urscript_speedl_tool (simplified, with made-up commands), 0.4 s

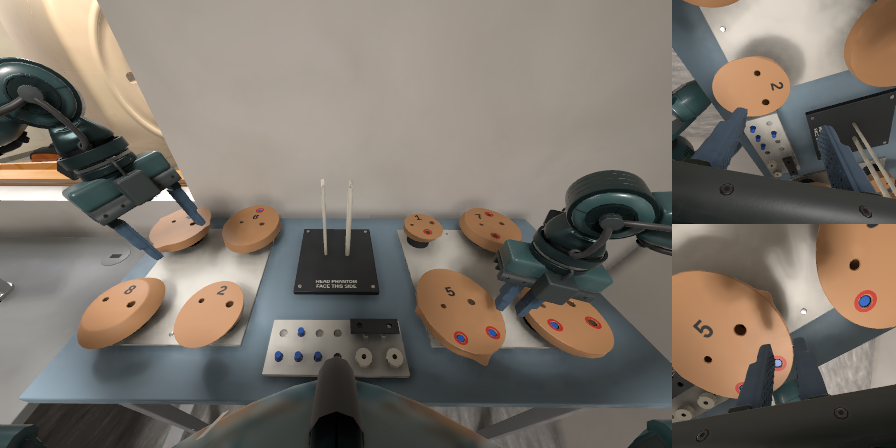R 300 352 203, 0 100 -1, 94 0 -34, 20. L -263 252 272, 25 97 0, 49 -13 86, 70. Base. Head 0 40. Camera 459, 0 64 76, 100 0 0

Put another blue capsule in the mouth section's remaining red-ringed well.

right: speedl(in_tool([-0.072, -0.217, 0.001, 0.00, 0.00, 0.00]), a=5)
right: rq_move(208)
left: speedl(in_tool([0.000, 0.000, 0.000, 0.00, 0.00, 0.00]), a=5)
left: rq_move(94)
set_base([0.000, 0.000, 0.000])
set_head([0.00, 0.00])
